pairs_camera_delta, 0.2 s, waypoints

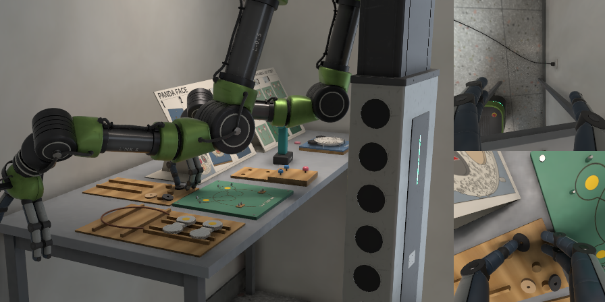R -121 88 1709, 0 97 23, 73 16 -67, 36, tips 0 -27 145, 12 26 146, -12 26 147. L -405 170 1170, -16 97 19, -81 -24 53, 126, tips 0 75 145, 12 -74 147, -12 -74 147. Base. Camera 495, 0 -97 -23

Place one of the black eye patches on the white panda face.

R: position x=-3 y=-9 z=+1 grip=+1 thumb thumb_x=+0 thumb_y=+0 thumb_z=+0 index index_x=+0 index_y=+0 index_z=+0 middle middle_x=+0 middle_y=+0 middle_z=+0 | L: position x=+0 y=+0 z=+0 rotation rx=+0.0 ry=+0.0 rz=+0.1 | base forward=+0 left=+0 turn_left=+0.0
